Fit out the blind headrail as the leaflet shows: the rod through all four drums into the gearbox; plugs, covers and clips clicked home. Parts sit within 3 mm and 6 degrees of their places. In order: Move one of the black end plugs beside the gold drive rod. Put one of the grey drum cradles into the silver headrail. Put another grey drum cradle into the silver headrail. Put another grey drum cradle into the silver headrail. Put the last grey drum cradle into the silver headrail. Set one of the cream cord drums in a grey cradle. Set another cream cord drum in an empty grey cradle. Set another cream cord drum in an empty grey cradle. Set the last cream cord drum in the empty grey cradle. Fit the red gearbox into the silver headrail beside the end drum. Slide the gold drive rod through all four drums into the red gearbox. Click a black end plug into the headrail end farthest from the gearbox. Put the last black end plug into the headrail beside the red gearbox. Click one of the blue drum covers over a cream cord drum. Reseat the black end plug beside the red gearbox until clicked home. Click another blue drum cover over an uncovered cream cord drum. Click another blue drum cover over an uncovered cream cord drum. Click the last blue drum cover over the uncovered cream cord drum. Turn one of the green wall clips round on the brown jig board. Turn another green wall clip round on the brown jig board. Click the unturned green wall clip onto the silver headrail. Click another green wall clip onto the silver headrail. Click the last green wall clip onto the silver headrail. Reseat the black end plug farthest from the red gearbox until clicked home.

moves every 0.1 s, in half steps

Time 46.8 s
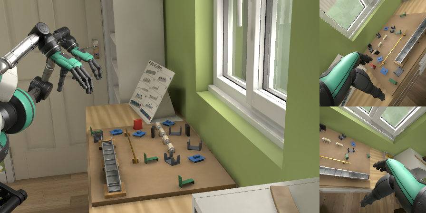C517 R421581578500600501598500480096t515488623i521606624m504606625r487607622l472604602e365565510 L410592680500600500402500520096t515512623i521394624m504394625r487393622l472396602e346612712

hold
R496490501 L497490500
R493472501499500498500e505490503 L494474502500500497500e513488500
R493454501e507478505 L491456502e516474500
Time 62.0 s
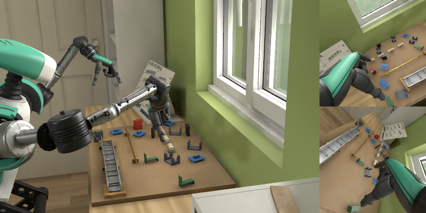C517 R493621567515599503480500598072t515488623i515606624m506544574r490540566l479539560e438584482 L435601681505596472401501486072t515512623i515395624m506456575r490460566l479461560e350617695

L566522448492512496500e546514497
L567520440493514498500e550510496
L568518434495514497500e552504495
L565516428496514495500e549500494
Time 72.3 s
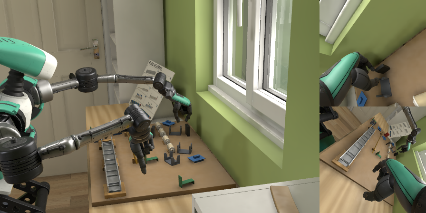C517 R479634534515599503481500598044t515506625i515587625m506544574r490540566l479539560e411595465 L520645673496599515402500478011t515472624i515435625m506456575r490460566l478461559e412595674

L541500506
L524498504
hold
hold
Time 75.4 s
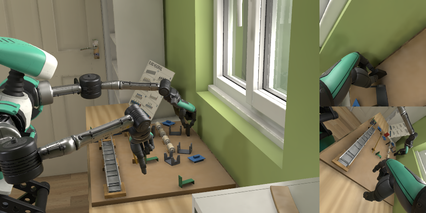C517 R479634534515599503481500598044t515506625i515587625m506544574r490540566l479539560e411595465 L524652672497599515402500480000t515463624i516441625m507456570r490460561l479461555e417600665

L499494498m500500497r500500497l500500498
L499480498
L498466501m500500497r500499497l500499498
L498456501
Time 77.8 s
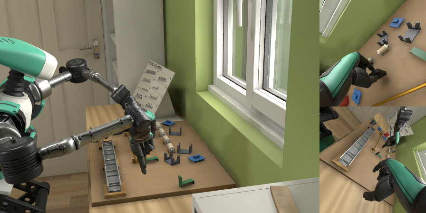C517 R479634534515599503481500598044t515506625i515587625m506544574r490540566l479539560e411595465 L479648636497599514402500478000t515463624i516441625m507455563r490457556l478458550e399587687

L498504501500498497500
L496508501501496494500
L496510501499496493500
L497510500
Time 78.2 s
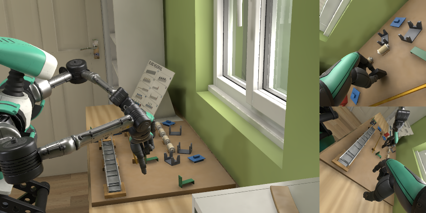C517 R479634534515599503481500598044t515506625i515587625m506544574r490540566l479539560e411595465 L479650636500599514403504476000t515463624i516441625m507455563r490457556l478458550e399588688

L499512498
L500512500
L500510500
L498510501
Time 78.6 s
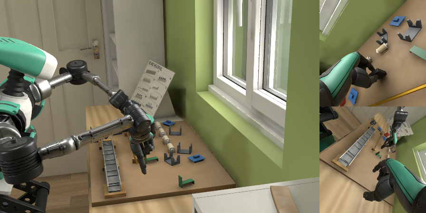C517 R479634534515599503481500598044t515506625i515587625m506544574r490540566l479539560e411595465 L479652636501599514403504476000t515463624i516441625m507455563r490457556l478458550e399589688

L500498500
L500498500
hold
hold
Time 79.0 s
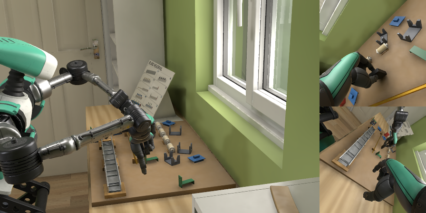C517 R479634534515599503481500598044t515506625i515587625m506544574r490540566l479539560e411595465 L479652636500599514403504476000t515463624i516441625m507455563r490457556l478458550e399589688

hold
hold
Lt502490497i501509497
Lt501495499i501504499
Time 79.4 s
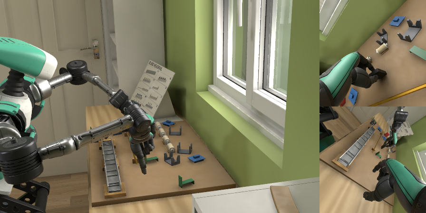C517 R479634534515599503481500598044t515506625i515587625m506544574r490540566l479539560e411595465 L479652636500599514403504476000t516463624i516441625m507455563r490457556l478458550e399589688

L498500501t500501500i500499500
hold
Lt500502500i500499500
Lt500502500i500498500
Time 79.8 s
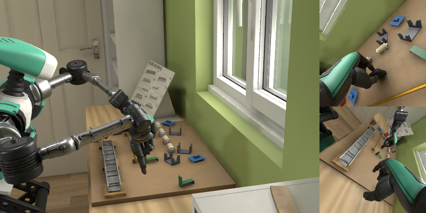C517 R479634534515599503481500598044t515506625i515587625m506544574r490540566l479539560e411595465 L479652636500599514403504476003t515466624i516439625m507455563r490457556l478458550e399589688

Lt500504500i500496500
Lt500511500i499490500m500501505r500502503l500501503
Lt500516500i499485500m500501506r500503504
Lt499519500i499482500m500500506r500502506l501502506
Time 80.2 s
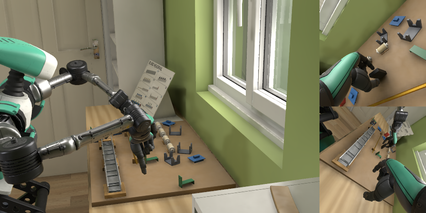C517 R479634534515599503481500598044t515506625i515587625m506544574r490540566l479539560e411595465 L479652636500599514403504476022t515478624i515426625m507456568r490460559l478459553e399589688

Lt500518500i500482500m499500506l500501503
Lt500512500i500489500m499500505r500500502l501502503
Lm500501504r500500502l501501503
Lr500500502
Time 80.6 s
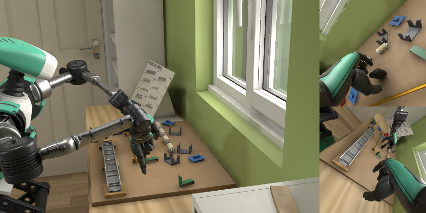C517 R479634534515599503481500598044t515506625i515587625m506544574r490540566l479539560e411595465 L479652636500599514403504476043t515493624i515413625m506457573r490460563l479461558e399589688

Lt500501500m500500501r500500502
Lr500500502l500500501
hold
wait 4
L500486500
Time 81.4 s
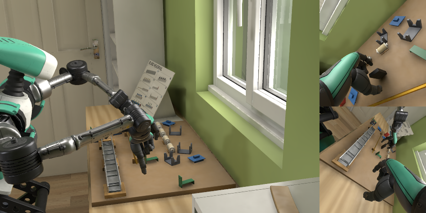C517 R479634534515599503481500598044t515506625i515587625m506544574r490540566l479539560e411595465 L479652636500599514403504476044t515494624i515413625m506456574r490460566l479461559e399589688

L500466500
L507458499502502499500
L518462496500506500500
L542476492500516500500
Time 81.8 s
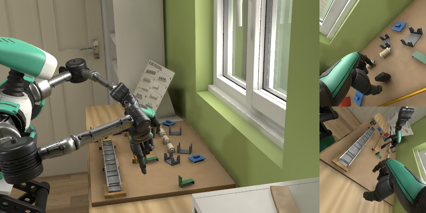C517 R479634534515599503481500598044t515506625i515587625m506544574r490540566l479539560e411595465 L482644635501599514402504479044t515494624i515413625m506456574r490460566l479461559e399587688

L567490488501524502500e526500475
L584498484501530502500e536504464
L596498483501534502500e541512458
L602500484501536502500e546520448
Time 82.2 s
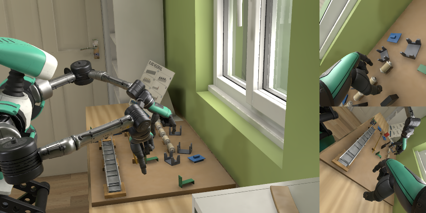C517 R479634534515599503481500598044t515506625i515587625m506544574r490540566l479539560e411595465 L500644632501599515400501501044t515494624i515413625m506456574r490460566l479461559e406588680

L602500484500536500500e548526442
L590506485500532500500e541526439
L573516489500526500500
L548522493500518497500
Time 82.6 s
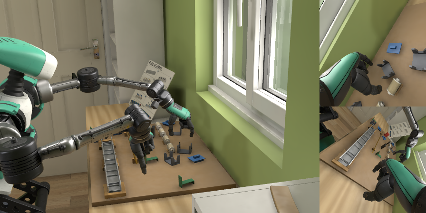C517 R479634534515599503481500598044t515506625i515587625m506544574r490540566l479539560e411595465 L517645629502599514403499523044t515494624i515413625m506456574r490460566l479461559e415593667

L523530497500510497500
L510522500500506497500
L503512500
hold
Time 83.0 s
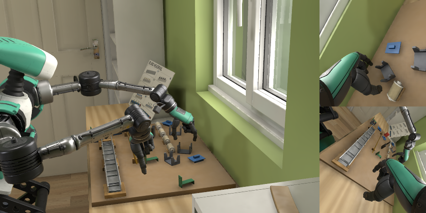C517 R479634534515599503481500598044t515506625i515587625m506544574r490540566l479539560e411595465 L519650629504599514404500526044t515494624i515413625m506456574r490460566l479461559e417597665

hold
L500502490
L501508482
L500516484
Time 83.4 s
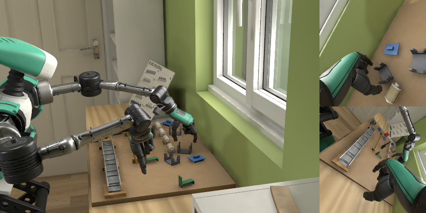C517 R479634534515599503481500598044t515506625i515587625m506544574r490540566l479539560e411595465 L519651626504599514404500526044t515494624i515413625m506456574r490460566l479461559e418597664

L499522496
L498524501
L498522501
L500516500
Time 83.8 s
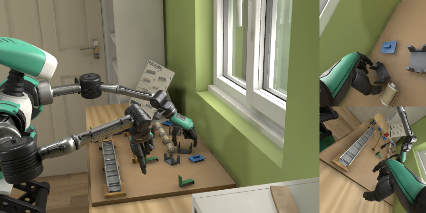C517 R479634534515599503481500598044t515506625i515587625m506544574r490540566l479539560e411595465 L519656626504599514404500526044t515494624i515413625m506456574r490460566l479461559e418599663

L500510500
hold
L500502500
hold
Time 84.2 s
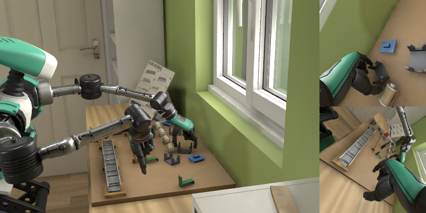C517 R479634534515599503481500598044t515506625i515587625m506544574r490540566l479539560e411595465 L519657626504599514404500526044t515494624i515413625m506456574r490460566l479461559e418600663

L499500498
Lt500497500i500504500
Lt500495500i500506500
Li500506500
Lt500496500i500506500
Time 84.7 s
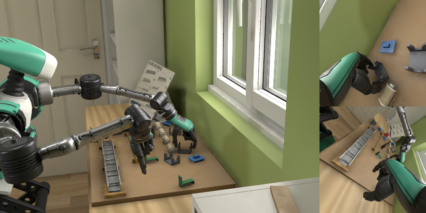C517 R479634534515599503481500598044t515506625i515587625m506544574r490540566l479539560e411595465 L519657626504599514404500526037t515490624i515418625m506456574r490460566l479461559e418600663

Lt500496500i500505500
Li500505500
hold
Lt501489499i501512499m500500497r500500498l500499498
Lt501481498i502519497r500500497l501500497
Lt501480497i502519496m500500497r500500497l501499497
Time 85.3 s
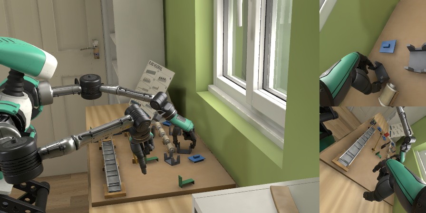C517 R479634534515599503481500598044t515506625i515587625m506544574r490540566l479539560e411595465 L519657626504599514403500526033t515488624i515422625m506456572r490460564l479461558e418600663

Lt501478497i502521496m500500497r500500497l501499497
Lm500500497r500500497
Lm500500497r500500497l500500498
L500498500m500500497r500500497l500500498
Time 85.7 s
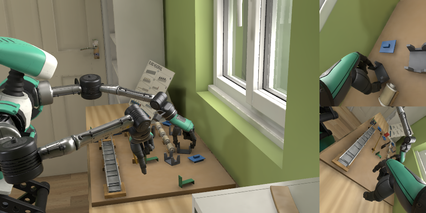C517 R479634534515599503481500598044t515506625i515587625m506544574r490540566l479539560e411595465 L519657626504599514403500526033t515488624i515423625m506456568r490460560l479460554e418600663

L500494500
L500484500m500500497r500499497l500499498
L500472500
L500464500m500499497e500478500
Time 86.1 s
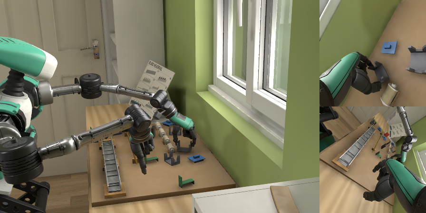C517 R479634534515599503481500598044t515506625i515587625m506544574r490540566l479539560e411595465 L519654626504599514403500526033t515488624i515423625m506456565r490459557l479459552e418599663

L497460500r499499499l500499499
L493456498500504500500
L484454492500508500500
L460462481498518501500r500498499
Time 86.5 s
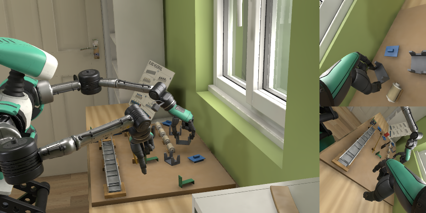C517 R479634534515599503481500598044t515506625i515587625m506544574r490540566l479539560e411596465 L518645625505599514404500529034t515488624i515423625m506455563r490458556l478458551e417595665

L434472468498528501500
L413486461497538502500e463490560
L403494454497542502500e462496558
L398498451497544502500e462500553
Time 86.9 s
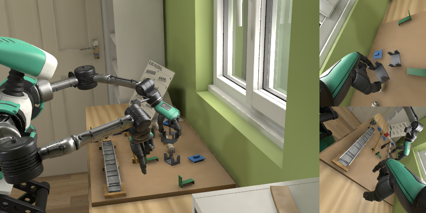C517 R479634534515599503481500598044t515506625i515587625m506544574r490540566l479539560e411595465 L501641618508599512414501552034t515488624i515423625m506455563r490457556l478458551e410592677

L396500449497546502500e466506544
L398498451495546504500e469506538
L396500449497546505500e474508531
L396500449498544504500e479508525
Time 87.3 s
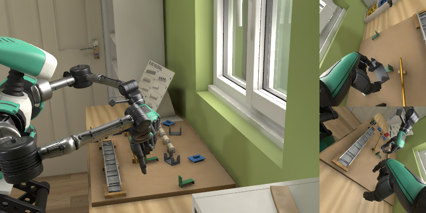C517 R479634534515599503481500598044t515506625i515587625m506544574r490540566l479539560e411595465 L480642607509599507436501577034t515488624i515423625m506455563r490457556l478458551e403593685

L398500451498544504500e482508519
L400498451498544504500e487506513
L402500453498544504500
L413502457498538504500
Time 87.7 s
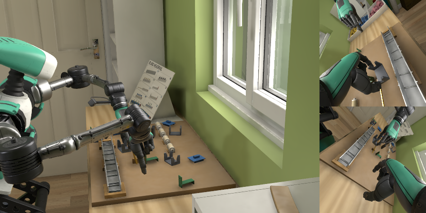C517 R479634534515599503481500598044t515506625i515587625m506544574r490540566l479539560e411595465 L459641597510599504463500593034t515488624i515423625m506455563r490457556l478458551e400595688

L430506466498532504500
L453514476498522504500
L473522485500514503500
L488518494
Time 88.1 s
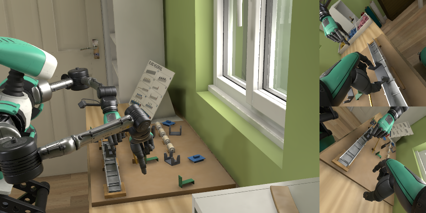C517 R479634534515599503481500598044t515506625i515587625m506544574r490540566l479539560e411595465 L448644592508600502479500598034t515488624i515423625m506455563r490457556l478458551e400597689

hold
hold
hold
L502500499498500501500
L502500493500502503500
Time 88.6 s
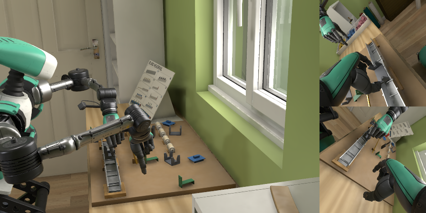C517 R479634534515599503481500598044t515506625i515587625m506544574r490540566l479539560e411595465 L448645592508600501480500598034t515488624i515423625m506455563r490457556l478458551e400598689

L503502490500502503500
L503502488500502503500
L503504490e508496491
L502508496
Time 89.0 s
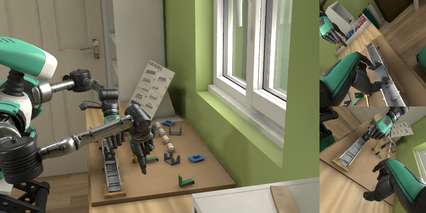C517 R479634534515599503481500598044t515506625i515587625m506544574r490540566l479539560e411595465 L448646589505600501481500598034t515488624i515423625m506455563r490457556l478458551e402598687

L500508500
L501506502
L501504502
L501504502
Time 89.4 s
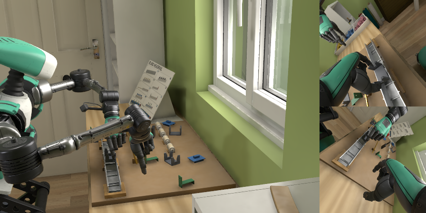C517 R479634534515599503481500598044t515506625i515587625m506544574r490540566l479539560e411595465 L449648589506600501481500598034t515488624i515423625m506455563r490457556l478458551e402598687

L500506500
L497508500501500494500
L496510498501500489500
L494512499503500488500
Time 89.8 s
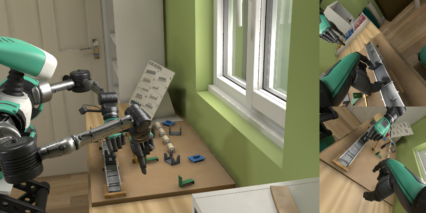C517 R479634534515599503481500598044t515506625i515587625m506544574r490540566l479539560e411595465 L448649589509600502481500598034t515488624i515423625m506455563r490457556l478458551e402599687

L496512498504500492500
L499510498505500496500
L499510498506500498500
L499510498506500498500
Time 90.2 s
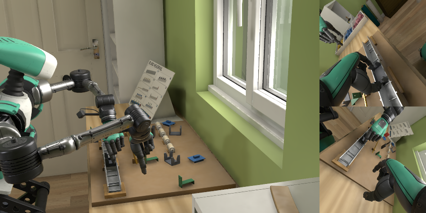C517 R479634534515599503481500598044t515506625i515587625m506544574r490540566l479539560e411595465 L448652589514599505481498598034t515488624i515423625m506455563r490457556l478458551e402599687

L499512498506500501500
L499512498506500501500
L499510498
L499508498
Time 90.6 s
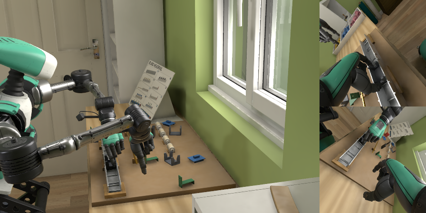C517 R479634534515599503481500598044t515506625i515587625m506544574r490540566l479539560e411595465 L448654589514599508481494598034t515488624i515423625m506455563r490457556l478458551e404599685

L500506500
L500504500497500500500
L500504500496500501500
L500506503493500501500
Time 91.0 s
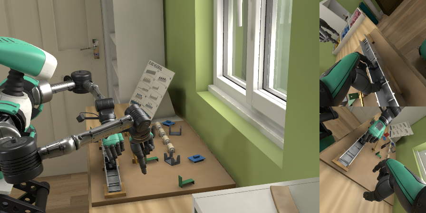C517 R479634534515599503481500598044t515506625i515587625m506544574r490540566l479539560e411595465 L448656589513599507481496598034t515488624i515423625m506455563r490457556l478458551e403600686

L498508504491500502500
hold
L498502501
L500502500498500501500
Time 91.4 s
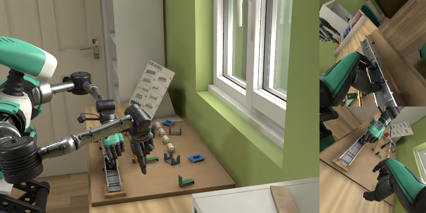C517 R479634534515599503481500598044t515506625i515587625m506544574r490540566l479539560e411595465 L448657589513599503481499598034t515488624i515423625m506455563r490457556l478458551e402602687

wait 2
L500500500t500488499i501511499
Lt500499500i500501500
Lt500501500i500499500
Lt500502500i500499500
Lt500502500i500499500
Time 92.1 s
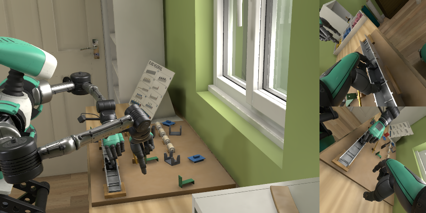C517 R479634534515599503481500598044t515506625i515587625m506544574r490540566l479539560e411595465 L448657589512599502481500598037t514490624i515420625m506455563r490457556l478458551e402602687

L500496500t500502500i500498500
L500484500t500506500i500492500m500501504r500501502l500501501e500486500
L500472500t500504500m500500506r500502506l501502505
L498466501m500500506r500501504l500501504
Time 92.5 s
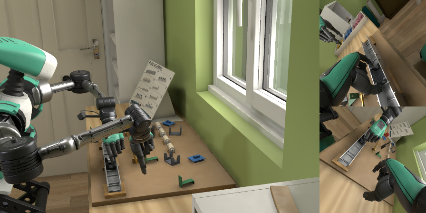C517 R479634534515599503481500598044t515506625i515587625m506544574r490540566l479539560e411595465 L448653589512599502481500598045t515495625i514413625m506456568r490458560l479460554e402600687

L501462502m500500506r500503504l500501503
L512460503500498500500t500499500m500501505r500502504l500500502
L529464505500494500500m500501504
L556478509500490500500l501500502
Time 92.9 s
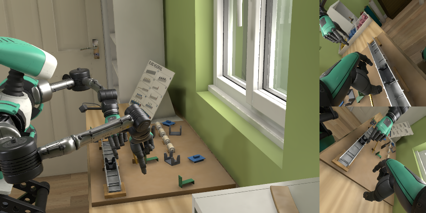C517 R479634534515599503481500598044t515506625i515587625m506544574r490540566l479539560e411595465 L452645590512599503479500598044t515494624i515412625m506457574r490461564l478460557e402597687

L582492517502486499500m500500501r500500502e520492480
L601500522502482499500l500500502
L611500524500478497500r500499501
L614500525500478497500r500499501
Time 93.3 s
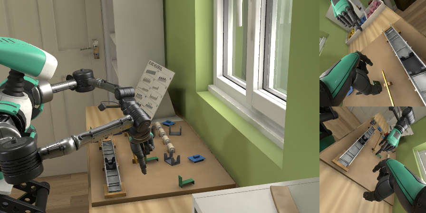C517 R479634534515599503481500598044t515506625i515587625m506544574r490540566l479539560e411595465 L474645595512599505465500594044t515494625i515412625m506457574r490460566l478460559e407597681

L615500524500478497500e532502457
L615500524500478497500l501501501e534500450
L611500524502480496500e533502446
L596504521502482496500e531508445
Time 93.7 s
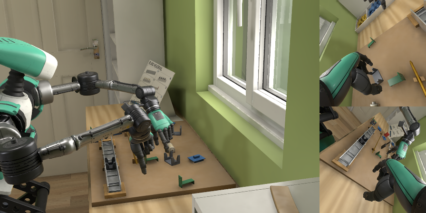C517 R479634534515599503481500598044t515506625i515587625m506544574r490540566l479539560e411595465 L497645599512599507452499588044t515494625i515412625m506457574r490460566l479461560e414598671

L579506516500486497500e524508450
L551516510500490497500
L528526506500494497500
L511518501
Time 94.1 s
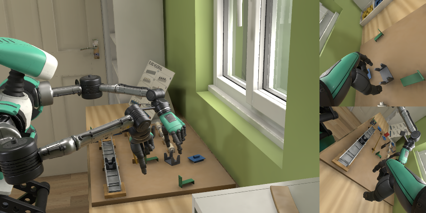C517 R479634534515599503481500598044t515506625i515587625m506544574r490540566l479539560e411595465 L507649601512599507447500585044t515494625i515412625m506457574r490460566l479461560e418600663

L503506500500498497500
hold
L498500501
L500502500
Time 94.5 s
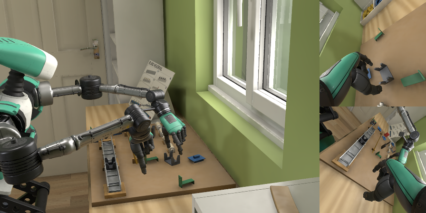C517 R479634534515599503481500598044t515506625i515587625m506544574r490540566l479539560e411595465 L507649601513599508446500584044t515494625i515412625m506457574r490460566l479461560e418601663

L497514500
L496526498
L497530500
L497526500
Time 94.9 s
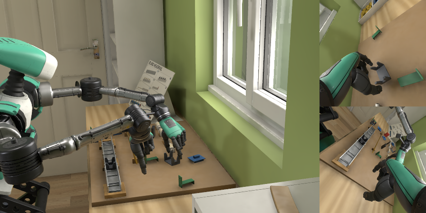C517 R479634534515599503481500598044t515506625i515587625m506544574r490540566l479539560e411595465 L507655601513599508446500584044t515494625i515412625m506457574r490460566l479461560e418603663

L500516500
L500510500
hold
hold
